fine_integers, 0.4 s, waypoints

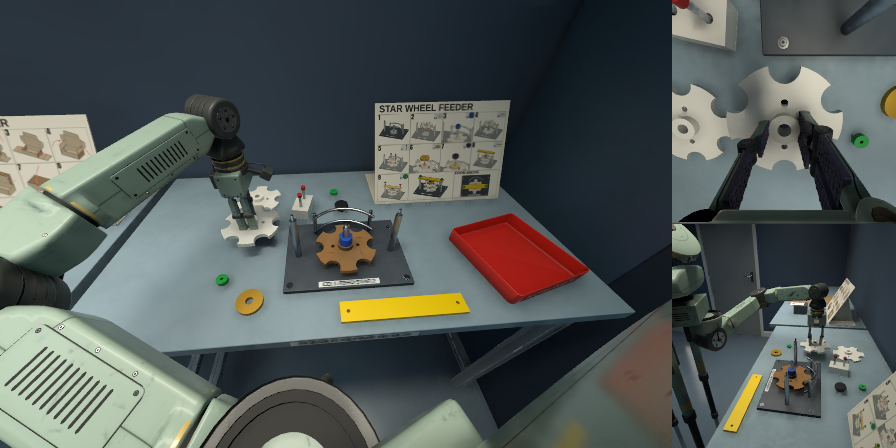R 717 -16 76, 0 0 -100, -93 35 0, 36. Base. Head -25 43. Camera 231 -35 461, 66 -31 -69, -43 -90 0
71717,-1644,7598,17824,-25824,-15,3612,0,0,0,-4399,7579

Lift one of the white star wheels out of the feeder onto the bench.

72201,-1051,2932,17854,-25861,31,0,-2,2,0,-4398,7576
